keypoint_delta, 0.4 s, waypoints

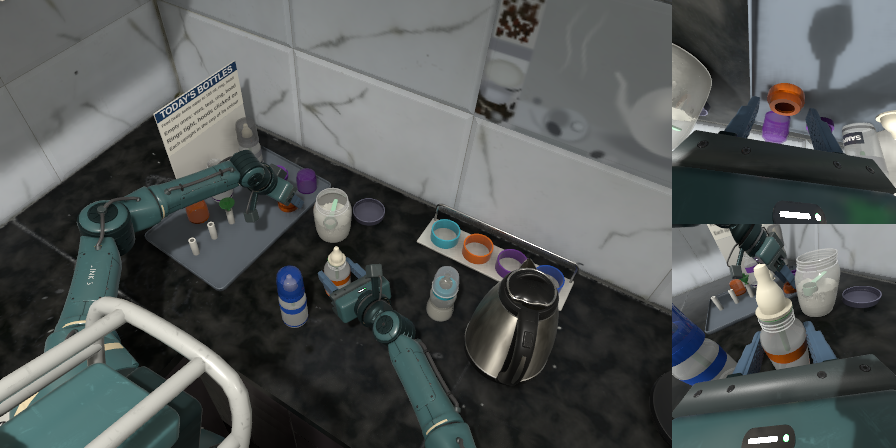R -20 929 650, -51 26 82, 85 0 52, 54. L -141 962 892, 30 86 41, -82 1 57, 66. Base. Camera 998, -2 77 64, 100 2 0

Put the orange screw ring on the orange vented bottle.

R500500500506500504494500496 L502513503501500500501500500 B500500500
